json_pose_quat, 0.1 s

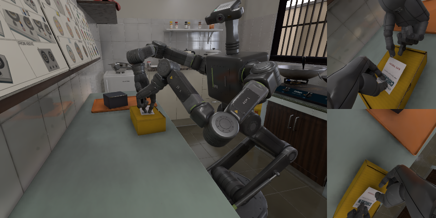R 505 -61 920, -5 72 -69, -18 -69 -70, 5, tips 15 33 124, 15 61 125, 7 43 74, -10 40 66, -21 39 60. L 506 27 899, -3 -8 -100, -87 50 -1, 0, tips 16 -37 124, 16 -55 125, 6 -43 75, -10 -40 66, -21 -39 60. Base. Camera 669 782 1169, -29 -90 -33, -95 31 -1
{"right": {"position": [0.505, -0.061, 0.920], "rotation": [0.389, -0.916, 0.076, 0.057], "gripper": 0.005, "thumb": [0.015, 0.033, 0.124], "index": [0.015, 0.061, 0.125], "middle": [0.007, 0.043, 0.074], "ring": [-0.010, 0.040, 0.066], "little": [-0.021, 0.039, 0.060]}, "left": {"position": [0.506, 0.027, 0.899], "rotation": [0.036, 0.501, -0.864, 0.028], "gripper": 0.000, "thumb": [0.016, -0.037, 0.124], "index": [0.016, -0.055, 0.125], "middle": [0.006, -0.043, 0.075], "ring": [-0.010, -0.040, 0.066], "little": [-0.021, -0.039, 0.060]}, "base": [0.000, 0.000, 0.000]}

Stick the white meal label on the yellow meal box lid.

{"right": {"position": [0.505, -0.065, 0.922], "rotation": [0.386, -0.919, 0.061, 0.054], "thumb": [0.016, 0.032, 0.124], "index": [0.015, 0.062, 0.125], "middle": [0.007, 0.044, 0.073]}, "left": {"position": [0.506, 0.029, 0.891], "rotation": [0.038, 0.502, -0.864, 0.021], "gripper": 0.003, "thumb": [0.015, -0.037, 0.124], "index": [0.014, -0.065, 0.127]}}
